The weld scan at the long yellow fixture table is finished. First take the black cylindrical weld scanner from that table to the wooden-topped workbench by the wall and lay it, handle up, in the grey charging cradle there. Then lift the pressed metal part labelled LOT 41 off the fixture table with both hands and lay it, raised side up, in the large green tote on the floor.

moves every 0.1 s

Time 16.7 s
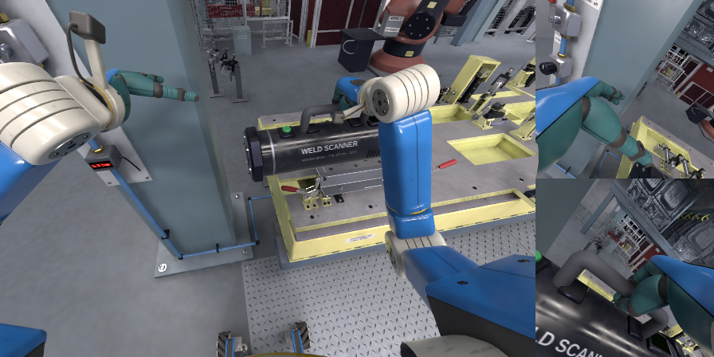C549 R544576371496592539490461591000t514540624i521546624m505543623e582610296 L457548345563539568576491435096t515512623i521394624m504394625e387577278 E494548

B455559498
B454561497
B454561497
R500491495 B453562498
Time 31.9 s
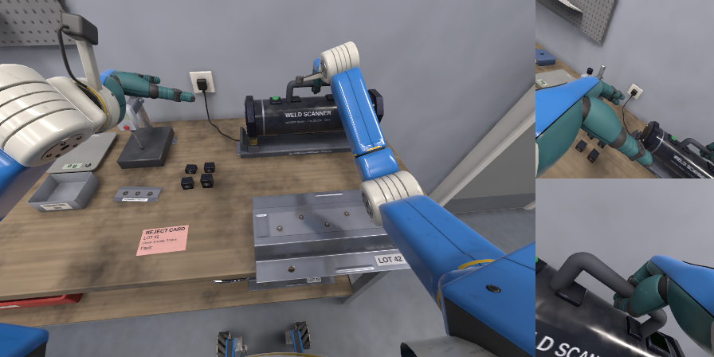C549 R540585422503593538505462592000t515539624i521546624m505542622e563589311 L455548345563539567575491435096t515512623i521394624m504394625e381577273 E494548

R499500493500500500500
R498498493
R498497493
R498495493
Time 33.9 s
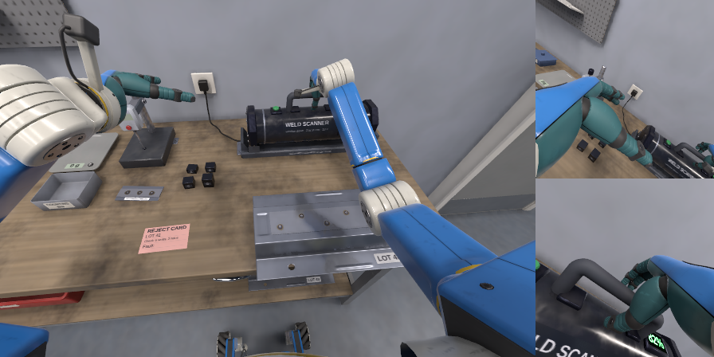C548 R540591423503592540505460591071t516499624i521589624m505580626e564594311 L455548346563538568575491435096t515512623i521394624m504394625e382577275 E494548

R501490494t500491500i500512501m499519500
R501480491i500502501m499511499
R500473488
R500469485
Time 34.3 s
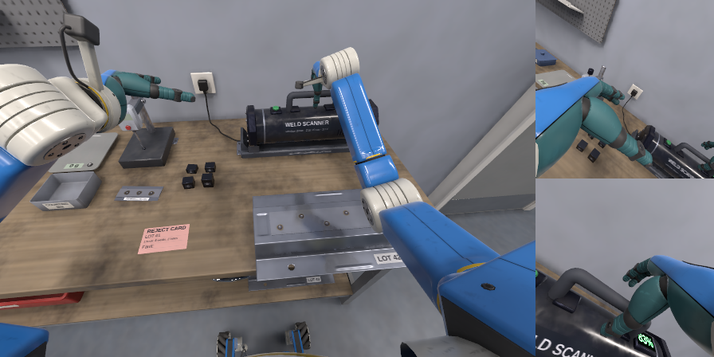C549 R540583419503592540505460592084t515497625i521596625m504596625e564593311 L455548346563539568575491435096t515512623i521394624m504394625e382577275 E494548

R499470482
R498474473501499500500
R497481464502497500500
R496487453503495500500
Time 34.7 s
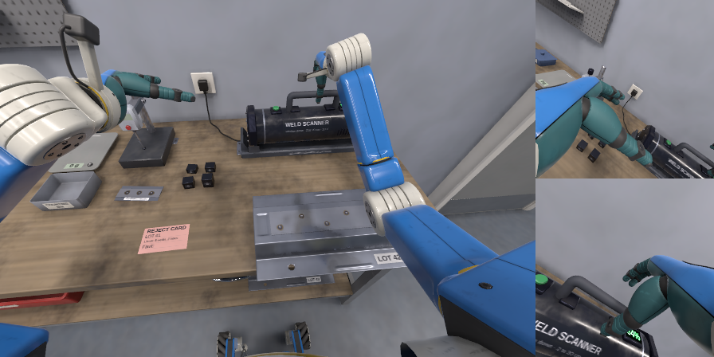C549 R538574408502591542503458591084t515497625i521596625m504596625e566594310 L455548346563539568575491435096t515512623i521394624m504394625e382577275 E494548

R495491446504494500500
R495493442505493500500
R494494441505493501500
R495494442505493501500
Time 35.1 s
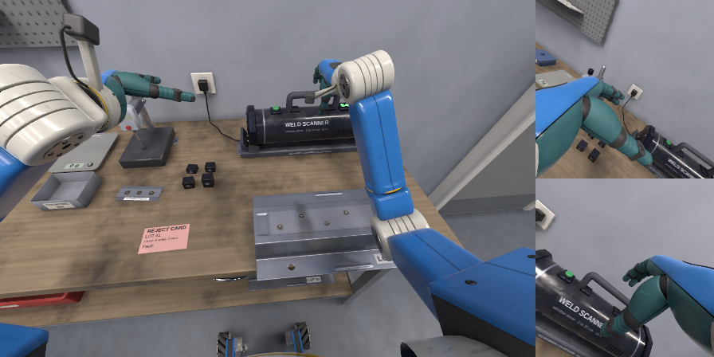C549 R536571386497587549495451587084t515497625i521596625m504596625e570605302 L455548346563538568575491435096t515512623i521394624m504394625e381577275 E494548

R495494445504494501500
R497496464502496500500
R499498485
hold
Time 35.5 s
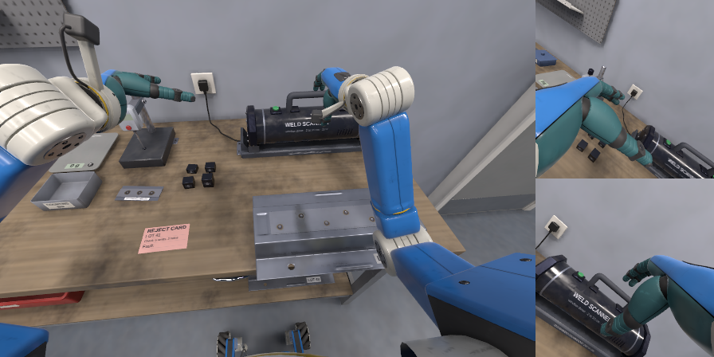C548 R534570374495586551491449585084t515497625i521596625m504596625e572610296 L455548346563538568575491435096t515512623i521394624m504394625e381577275 E494548

R500499500
hold
hold
B498498498
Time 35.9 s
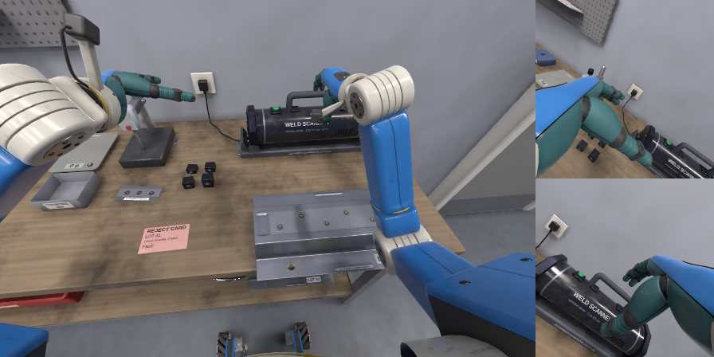C549 R534570374495586551491449586084t515497625i521596625m504596625e572610296 L455548346563539568575491435096t515512623i521394624m504394625e382577275 E494548

B494496497
B491494495
B489492493
B486489491
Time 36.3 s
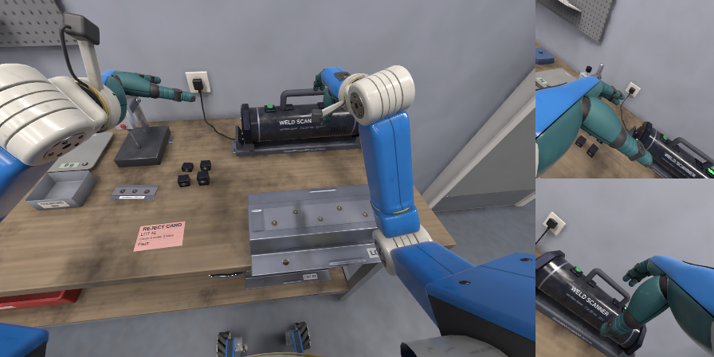C549 R535570374495586551491449586084t515497625i521596625m504596625e572610297 L455548346563538568575491435096t515512623i521394624m504394625e381577275 E494548

B483487489
B480486488
B477484486
B474482484
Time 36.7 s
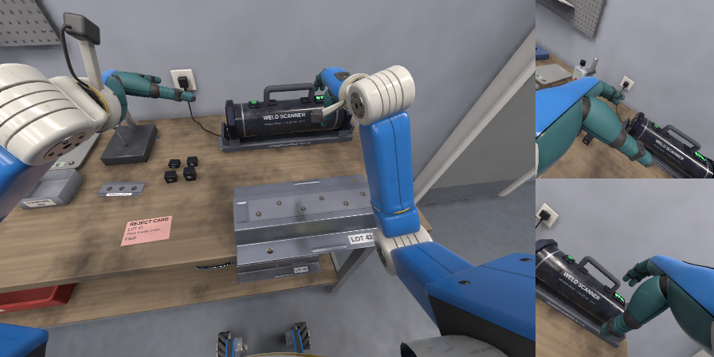C549 R535570374495586550491449586084t515497625i521596625m504596625e571610297 L455548346563538568575491435096t515512623i521394624m504394625e381577275 E494548

B471480482
B469478481
B467476479
B464474477
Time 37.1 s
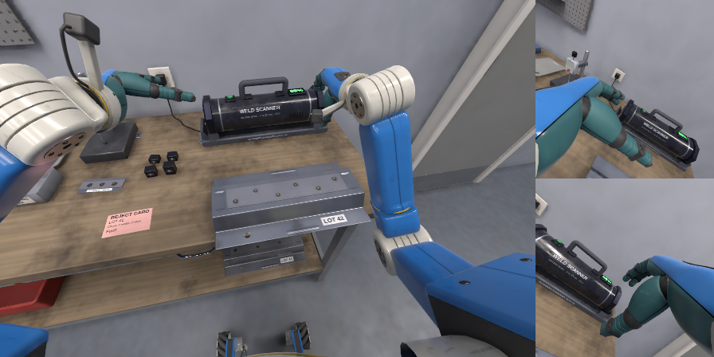C549 R535570374495586551491449586084t515497625i521596625m504596625e570610298 L455548346563538568575491435096t515512623i521394624m504394625e380577276 E494548

B461473476
B459471475
B457470473
B454468471
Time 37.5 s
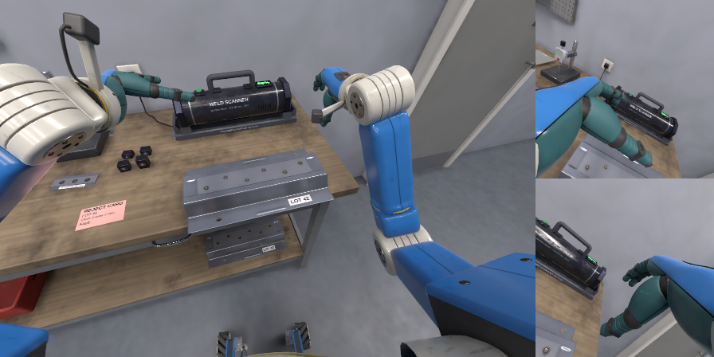C549 R534570374495586550491449586084t515497625i521596625m504596625e570610299 L455548346563538568575491435096t515512623i521394624m504394625e379577276 E494548

B452467470
B451466470
B448464469
B446463467
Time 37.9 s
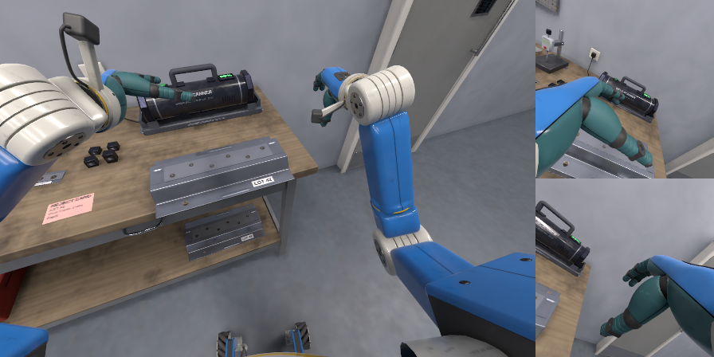C549 R534570374495586550491449586084t515497625i521596625m504596625e569610299 L455548346563539568575491435096t515512623i521394624m504394625e379577276 E494548

B445462466
B444461465
B442460464
B440459463
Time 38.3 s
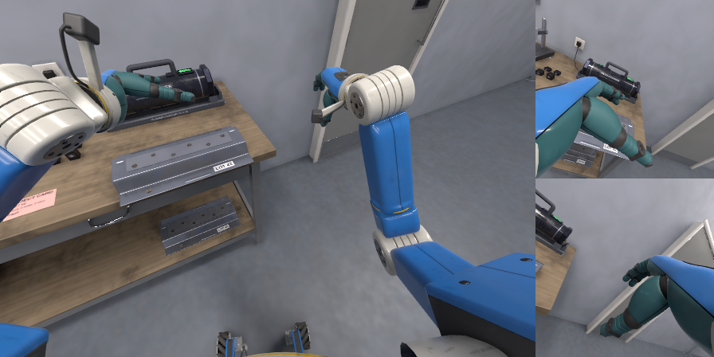C549 R534570374495586551491449586084t515497625i521596625m504596625e568610299 L455548346563539568575491435096t515512623i521394624m504394625e378577276 E494548

B439459462
B437457461
B437457461
B437457462
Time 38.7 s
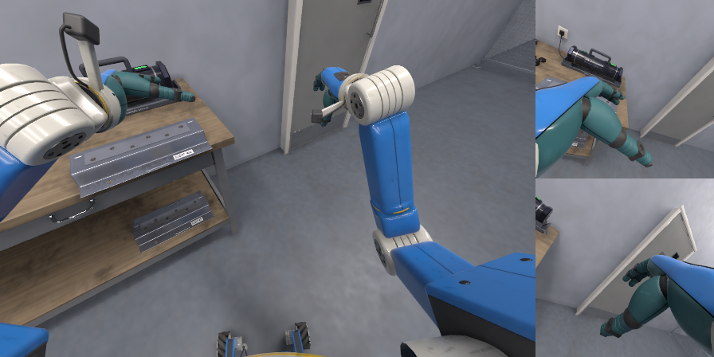C549 R534570374494586551491449586084t515497625i521596625m504596625e568610300 L455548346563539568575491435096t515512623i521394624m504394625e378577276 E494548

B435456460
B435456460
B435455460
B434455460
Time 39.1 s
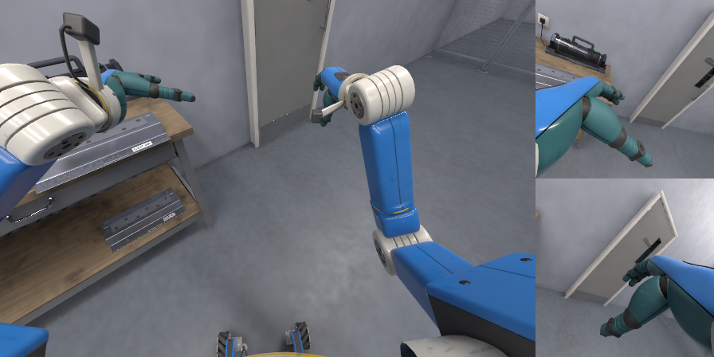C549 R534570374495586551491449586084t515497625i521596625m504596625e568610300 L455548346563539568575491435096t515512623i521394624m504394625e378577276 E494548

B434455459
B435456460
B434455460
B435456460
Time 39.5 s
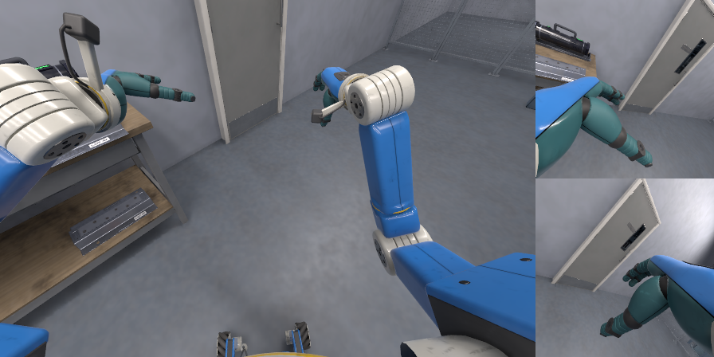C549 R534570374494586551491449586084t515497625i521596625m504596625e567610300 L455548346563539568576491435096t515512623i521394624m504394625e377577276 E494548

B435456459
B437457461
B437457462
B437457461
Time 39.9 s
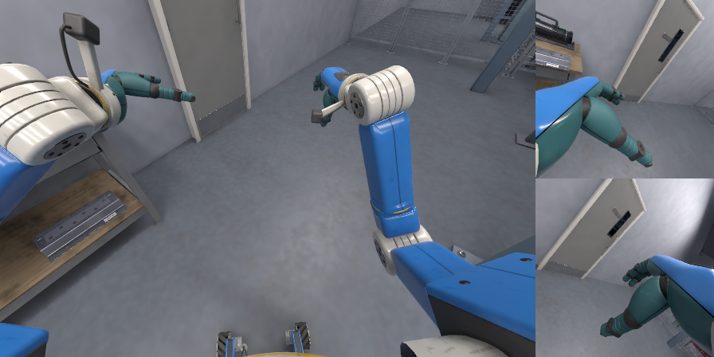C549 R534570374494586550491449586084t515497625i521596625m504596625e568610300 L455548346563539568575491435096t515512623i521394624m504394625e378577276 E494548

B439458462
B440459463
B440459463
B443461465
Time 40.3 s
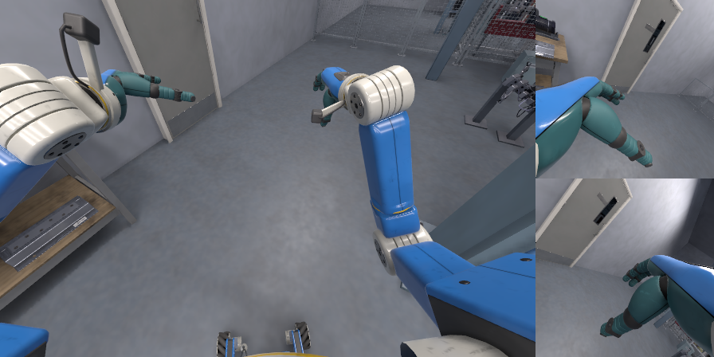C549 R534570374494586551491449586084t515497625i521596625m504596625e568610300 L455548346563539568576492435096t515512623i521394624m504394625e378577276 E494548

B444462466
B446463466
B448464467
B449465469
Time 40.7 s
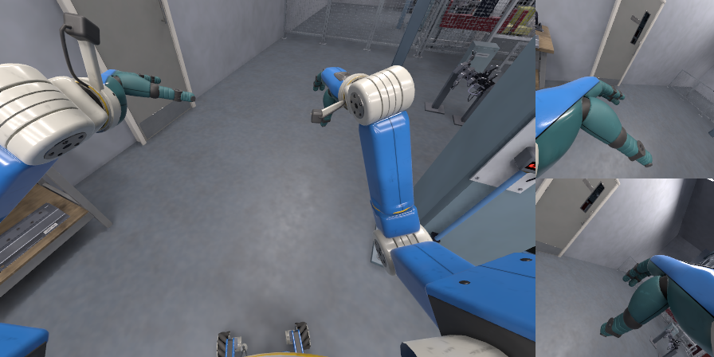C549 R534570374494586551491449586084t515497625i521596625m504596625e568610299 L455548346563539568576492435096t515512623i521394624m504394625e378577276 E494548

B451466470
B453467471
B456469472
B457470473
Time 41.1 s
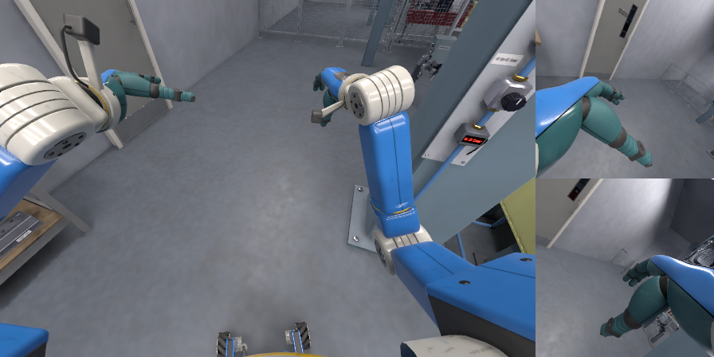C549 R534570374494586551491449586084t515497625i521596625m504596625e569610299 L455548346563539568576492435096t515512623i521394624m504394625e378577276 E494548

B459472475
B462474477
B465476478
B468477480
